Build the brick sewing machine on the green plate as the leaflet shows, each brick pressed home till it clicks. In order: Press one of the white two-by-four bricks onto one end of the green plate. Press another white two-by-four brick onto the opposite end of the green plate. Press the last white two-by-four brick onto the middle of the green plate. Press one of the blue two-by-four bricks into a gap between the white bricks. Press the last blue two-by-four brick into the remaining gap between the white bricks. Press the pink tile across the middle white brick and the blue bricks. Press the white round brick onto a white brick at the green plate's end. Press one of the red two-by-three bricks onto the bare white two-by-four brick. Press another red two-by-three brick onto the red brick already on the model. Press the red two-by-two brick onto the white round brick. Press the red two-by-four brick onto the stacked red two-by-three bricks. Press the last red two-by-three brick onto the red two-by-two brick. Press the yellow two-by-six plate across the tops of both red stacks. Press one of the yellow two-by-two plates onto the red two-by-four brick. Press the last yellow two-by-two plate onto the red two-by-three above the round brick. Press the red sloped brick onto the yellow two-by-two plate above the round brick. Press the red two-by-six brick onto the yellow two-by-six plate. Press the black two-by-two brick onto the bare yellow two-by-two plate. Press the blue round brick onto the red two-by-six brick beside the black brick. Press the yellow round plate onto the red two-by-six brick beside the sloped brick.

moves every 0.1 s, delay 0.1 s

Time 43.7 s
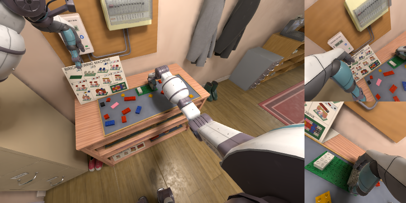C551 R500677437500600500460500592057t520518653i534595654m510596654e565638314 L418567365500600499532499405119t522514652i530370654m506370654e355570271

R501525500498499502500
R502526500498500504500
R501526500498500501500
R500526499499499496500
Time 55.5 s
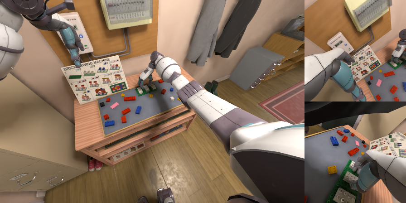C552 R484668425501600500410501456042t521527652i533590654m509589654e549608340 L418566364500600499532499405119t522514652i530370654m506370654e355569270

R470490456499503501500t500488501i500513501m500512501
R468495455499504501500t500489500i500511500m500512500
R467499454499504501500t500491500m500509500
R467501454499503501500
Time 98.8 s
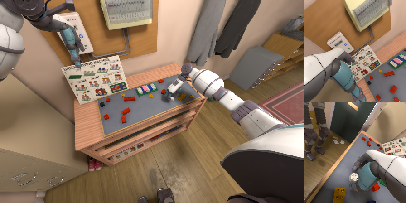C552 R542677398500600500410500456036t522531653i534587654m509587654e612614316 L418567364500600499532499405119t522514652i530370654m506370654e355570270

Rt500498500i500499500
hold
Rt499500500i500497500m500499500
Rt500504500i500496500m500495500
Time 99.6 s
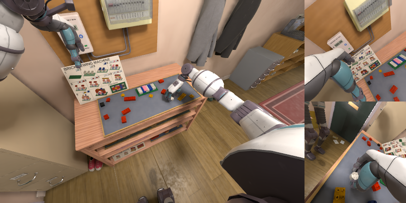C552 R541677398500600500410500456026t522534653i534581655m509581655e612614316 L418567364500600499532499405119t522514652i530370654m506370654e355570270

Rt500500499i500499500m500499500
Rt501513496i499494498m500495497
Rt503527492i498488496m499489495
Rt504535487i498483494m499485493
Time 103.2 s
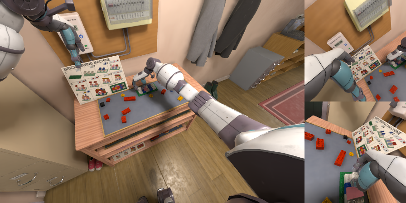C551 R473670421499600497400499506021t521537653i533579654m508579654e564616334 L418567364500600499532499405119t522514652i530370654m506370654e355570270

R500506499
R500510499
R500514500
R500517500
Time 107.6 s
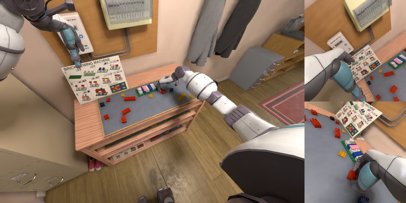C552 R525677420500600500412500547033t522532652i534585654m509586654e606620314 L418567364500600499532499405119t522514652i530370654m506370654e355570270

Rt500501501i500497501m500497501
Rm500495500
Rt500504500i500496500m500495500
Rt500501500i500499500m500499500
Rt501514497i499493498m500495498
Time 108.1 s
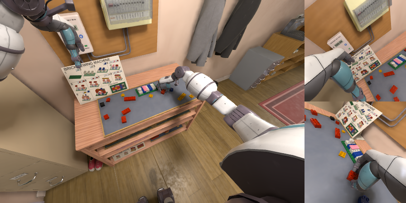C552 R525677420500600500412500547027t522534653i533581655m509582654e606620314 L418567364500600499532499405119t522514652i530370654m506370654e355570270

Rt502527492i498487496m499489495
Rt503535487i498483494m499484493
R498494501500501500500
R495483502500503500500t504534487i498482494m499483493
R489476506500507500500
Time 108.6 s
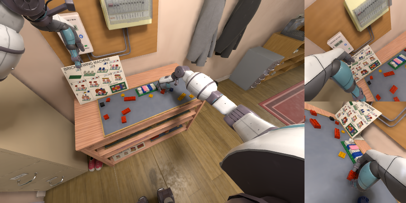C552 R523673420500600500413500550025t522536653i533581654m509582654e606620314 L418567364500600499532499405119t522514652i530370654m506370654e355570270

R483478509500513500500
R477483512500517500500
R475487513500519500500
R474489514500519500500
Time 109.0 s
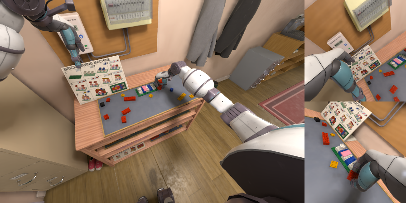C552 R514666426500600499429500570025t522536653i533581654m509582654e601620317 L418567364500600499532499405119t522514652i530370654m506370654e355570270

R474490514501518500500
R474493513501518499500
R473496513501519499500
R476502512501517500500
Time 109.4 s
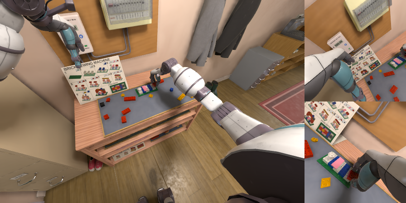C551 R504663431500600499447500585025t522536653i533581654m509582654e589623321 L418567364500600499532499405119t522514652i530370654m506370654e355570270

R483512509501512500500
R490515505501506499500
hold
R500501501
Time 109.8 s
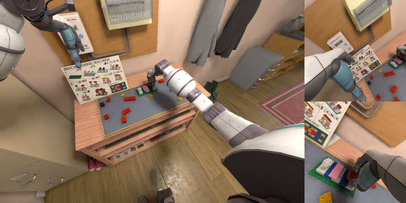C552 R499667433500600500458500591025t522536653i533581654m509582654e582626321 L418567364500600499532499405119t522514652i530370654m506370654e355570270

R501500500500500500500
hold
R500502500
R501505500
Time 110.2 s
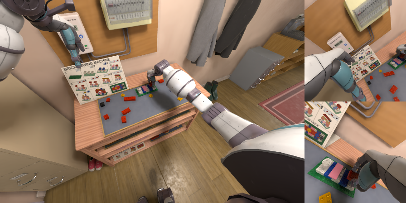C552 R499667434500600500458500591025t522536653i533581654m509582654e582626321 L418567364500600499532499405119t522514652i530370654m506370654e355570270

R502506499500501500500
R502506499
R501504500
R500503499
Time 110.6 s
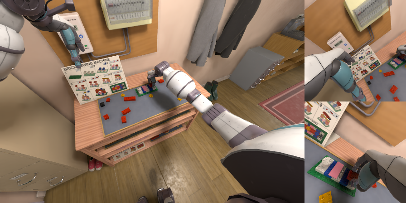C552 R500670433500600500458500591025t522536653i533581654m509582654e582626321 L418567364500600499532499405119t522514652i530370654m506370654e355570270

R500503500
hold
R500503501
R499503500
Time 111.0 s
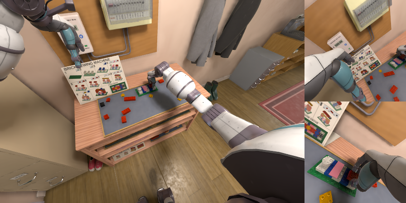C551 R500670433500600500458500591025t522536653i533581654m509581654e582627321 L418567364500600499532499405119t522514652i530370654m506370654e355570270

R499507500
R500512500
R500517500
R500521500
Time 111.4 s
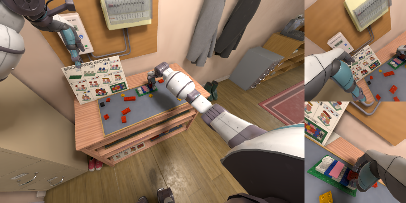C551 R499672434500600501458499591025t521535653i533580654m509581654e581627321 L418567365500600499532499405119t522514652i530370654m506370654e355570271

R500520500
R500521500
hold
hold
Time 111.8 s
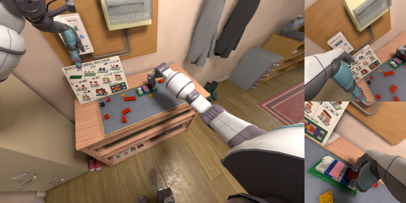C551 R499672435500600500458500591025t521535652i533580654m509581653e581627322 L418567365500600499532499405119t522514652i530370654m506370654e355570271

hold
R500511500t502518495i499491498m499492497
R500502500t500501500i500500501m500499500
R500501500t500499500i500501500m501500500
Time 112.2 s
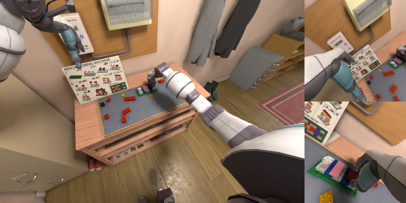C551 R500671434500600500458500591027t521534652i533581654m509582654e582627321 L418567364500600499532499405119t522514652i530370654m506370654e355570270

R500501500m500501500
R500500499t500500499
R500497500i500501500m500501500
R501489501t500496500i500505500m500504500
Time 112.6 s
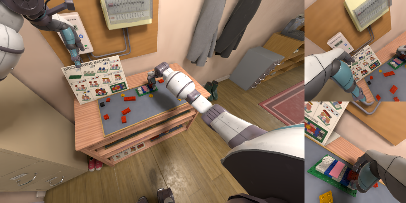C551 R500671433500600500458500591030t521532652i533583654m509583654e582627320 L418566364500600499532499405119t522514652i530370654m506370654e355570270

R503481504
R513481513500498500500t500494501i500506500m500505500
R524486524500497500500i500503500
R531493532500497501500t500498500
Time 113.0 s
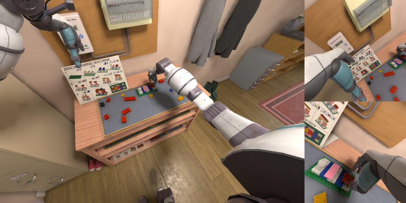C551 R507663441500600500456500590042t521526653i533589654m509589654e584623324 L418566364500600499532499405119t522514652i530370654m506370654e355570270

R533501534499497501500
R533507534500497500500
R529511530500497500500t500500501m500501501
R520516520500498500500
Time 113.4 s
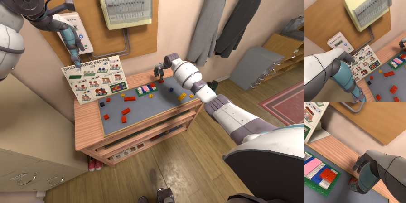C552 R518665452500600499452500588042t521526653i533589654m509589654e583616329 L418567364500600499532499405119t522514652i530370654m506370654e355570270

R511517511501499500500
R504513503
hold
hold
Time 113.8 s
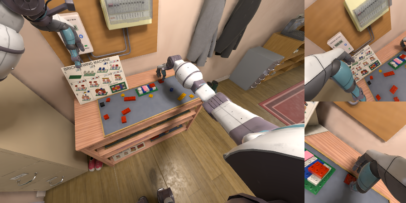C552 R521670455499600500451500587043t521526654i533589654m509590655e582616330 L418567364500600499532499405119t522514652i530370654m506370654e355570270

hold
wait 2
R500501500
R500502500
hold
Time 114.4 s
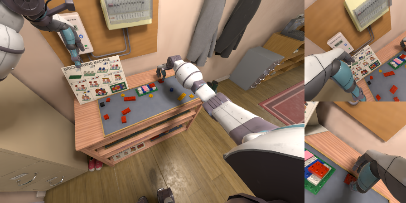C552 R521670455499600500451500587043t521526654i533589654m509590655e582616330 L418567364500600499532499405119t522514652i530370654m506370654e355570270

hold
hold
R501506499
R501512498
R501515499
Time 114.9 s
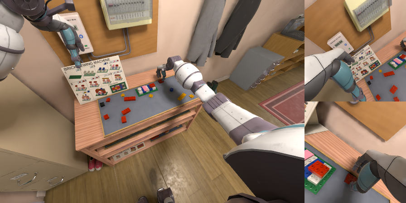C551 R522673455500600500451500587043t521526654i533589654m509590655e582617329 L418567364500600499532499405119t522514652i530370654m506370654e355570270

R500514500t500502500m500498500
R500511500t500504499
R500508500t501510498i500497500m500495499
R499503500t500501500i500498501m500499500
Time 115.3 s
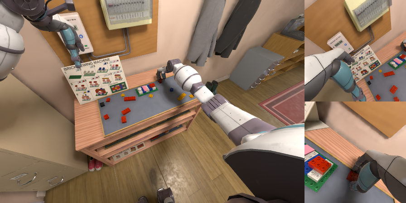C552 R522677455499600500451500587037t521531653i533589654m509587655e581618329 L418567364500600499532499405119t522514652i530370654m506370654e355570270

Rt500504499i500499500m500497499
Rt500498501i500499500m500499500
Rt500502500i500496500m500495500
hold
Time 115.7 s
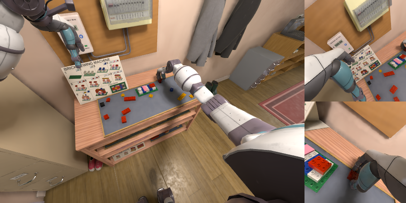C551 R521677455499600500451500587031t522533653i533586655m509583654e580618329 L418567364500600499532499405119t522514652i530370654m506370654e355570270

Rt500504500i500495500m500495500
R501501500t500499500i500494500m500501500
Rt500504499i500497499m500497499
Rt501518495i499491497m499491496
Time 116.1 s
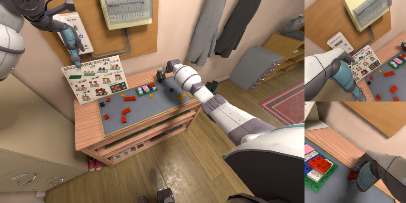C551 R522678455499600500451500587028t521533653i534582655m509582654e581618329 L418567364500600499532499405119t522514652i530370654m506370654e355570270

Rt503532489i498486495m499485494
R500498500t504534488i498484495m499484494
R498489499i498484495e505496502
R495480496t504533488m499484494
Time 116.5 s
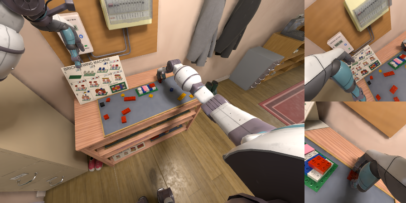C552 R521676455500600500451500587025t521535652i534581654m509581654e581618329 L418567364500600499532499405119t522514652i530370654m506370654e355570270

R486473487500501500500
R477472477499502500500
R471474471499503500500
R469478469500503499500
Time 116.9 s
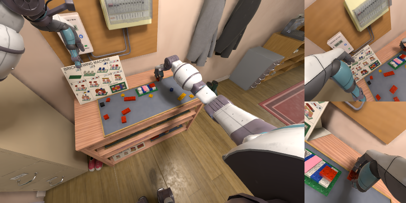C552 R513664447500600500454500589025t521535652i534581654m509581654e585619327 L418567364500600499532499405119t522514652i530370654m506370654e355570270

R468484468500503499500
R469489470499502500500
R477502478499501500500
R487511488499501500500
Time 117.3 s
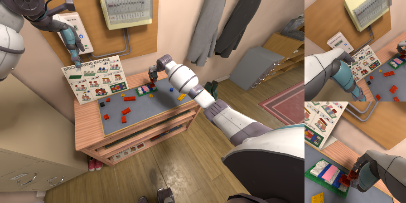C551 R500661434501600500457500590025t521535652i534581654m509581654e584623323 L418567364500600499532499405119t522514652i530370654m506370654e355570270

R495511495
hold
hold
hold
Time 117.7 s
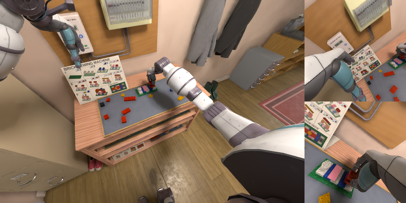C551 R499663433500600500457500590025t521535652i534581654m509581654e583624322 L418567364500600499532499405119t522514652i530370654m506370654e355570270

hold
hold
R500500501
hold
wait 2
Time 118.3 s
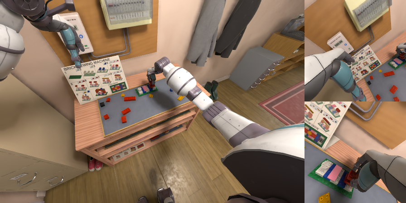C552 R499663434500600500457500590025t521535652i534581654m509581654e583624323 L418567364500600499532499405119t522514652i530370654m506370654e355570270

R501503499500499500500
R501506498500498500500
R501507498
R500505500
R500503500
